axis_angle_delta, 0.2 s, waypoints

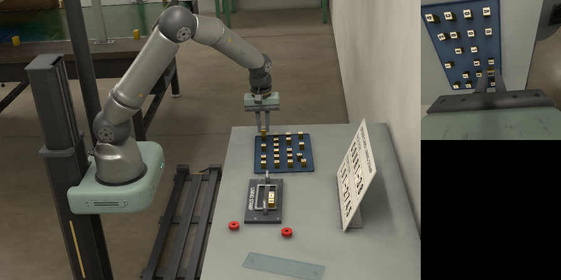R 476 220 83, 0 0 -100, -100 -4 0, 15. Base. Camera 596 -1552 977, -15 87 -46, 99 12 -9

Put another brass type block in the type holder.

position: 0.6 -5.1 1.1; rotation: -0.15 0.13 -0.98 0.6; gripper: 0.0
base: 0.0 0.0 0.0
